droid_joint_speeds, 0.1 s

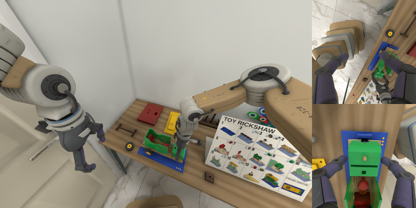R joints 96 15 -123 103 -58 -1 26, 347 -168 853, -1 0 -100, -87 50 1, 71, tips 0 -44 146, 0 44 147. L joints 131 22 -98 130 -70 33 16, 270 151 1096, 0 -1 -100, 100 -8 0, 65, tips 0 42 146, 0 -40 147. Torso joints 539. Base. Head -7 41. Camera 103 -10 1417, 75 -9 -66, -12 -99 0

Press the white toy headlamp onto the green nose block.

[0.00, 0.00, 0.00, 0.00, 0.00, 0.00, 0.00, 0.37, 0.000, 0.013, 0.002, 0.000, -0.010, 0.001, 0.00, 0.00, 0.00, 0.00, 0.00, 0.00, 0.00, 0.48, 0.000, 0.000, 0.000, 0.000, 0.000, 0.000, 0.000, 0.000, 0.000, 0.00, 0.00, 0.00]
